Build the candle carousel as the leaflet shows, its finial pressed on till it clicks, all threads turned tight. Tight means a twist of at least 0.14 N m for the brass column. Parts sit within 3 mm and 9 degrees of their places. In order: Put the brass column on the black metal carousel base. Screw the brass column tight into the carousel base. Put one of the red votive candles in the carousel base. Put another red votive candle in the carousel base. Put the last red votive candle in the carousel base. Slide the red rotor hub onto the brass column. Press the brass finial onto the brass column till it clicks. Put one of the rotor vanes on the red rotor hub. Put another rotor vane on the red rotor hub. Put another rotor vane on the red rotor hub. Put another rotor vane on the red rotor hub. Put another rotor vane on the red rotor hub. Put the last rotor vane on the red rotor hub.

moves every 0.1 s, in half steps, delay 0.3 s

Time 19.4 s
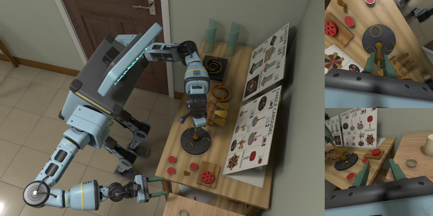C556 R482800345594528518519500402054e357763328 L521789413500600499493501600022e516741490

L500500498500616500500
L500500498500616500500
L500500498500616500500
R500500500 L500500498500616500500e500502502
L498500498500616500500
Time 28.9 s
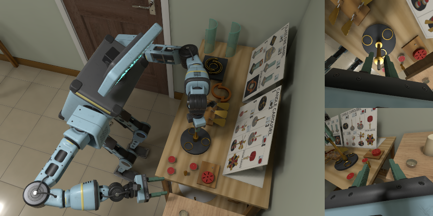C556 R482800345594528518519500402054e357763328 L521789413500600499534499406028e517745489

L500500500500378500500
L500500500500378500500e496484499
L500500500500380500500
L500498500500380500500
L500500500500378500500
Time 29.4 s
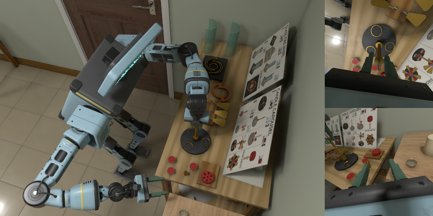C556 R482800345594528518519500402054e357763328 L521790413500600500600500491028e516742490

L502500500500378500500
L500500500500380500500e494480501
L500500500500380500500
L500500500500378500500
L500500500500378500500
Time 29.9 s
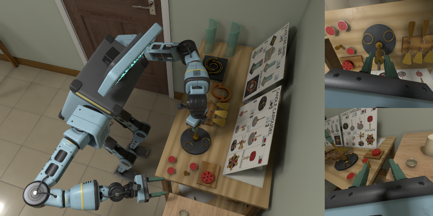C556 R482800345594528518519500402054e357763328 L521790413500600499552501585028e515739490

L500498500500378500500
L500500500500378500497
L500500500500378500500e488474497
L500500500500380500493
L500498500500414500500
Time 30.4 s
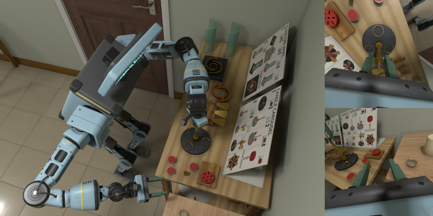C556 R482800345594528518519500402054e357763328 L521789413500600499446501584028e514734490

L500500500500462500493
hold
L500500500500502500500
L500500500500538500500
L500500500500584500500
